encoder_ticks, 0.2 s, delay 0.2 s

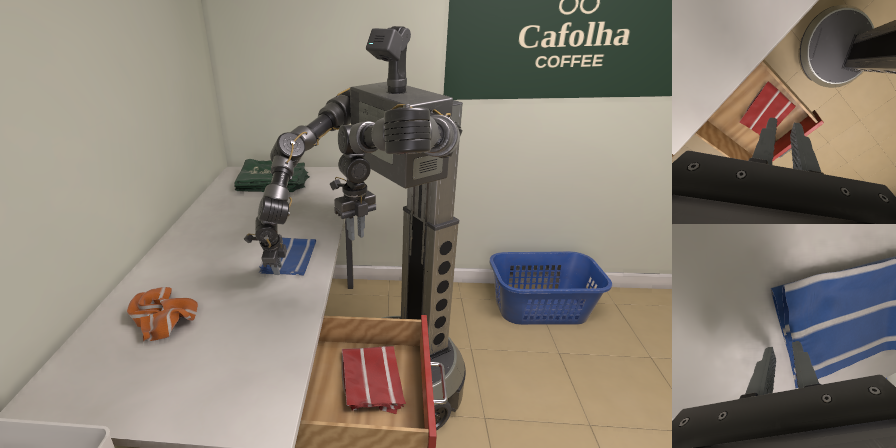R joints 80 -20 -137 45 -70 27 14, 515 -42 835, -18 -26 -95, -55 -77 31, 23. L joints 115 41 -114 143 -70 6 -81, 361 263 1071, -1 -1 -100, -100 0 1, 20. Torso joints 825. Base. Camera 932 1306 1723, -39 -80 -46, -89 46 -4
2958,1824,495,2558,1255,2353,2205,23,3362,2515,748,3676,1246,2118,1127,20,825,0,0,2048

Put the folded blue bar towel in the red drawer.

3014,1922,630,2737,1253,2225,2266,35,3365,2514,750,3677,1246,2123,1129,20,823,0,0,2048
